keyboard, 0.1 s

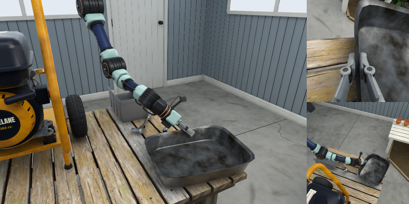R 151 513 810, 74 67 -6, 24 -35 -91, 6. Base. Camera 563, -1 41 91, 100 1 0

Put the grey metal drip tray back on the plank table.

> f1 i1 z40
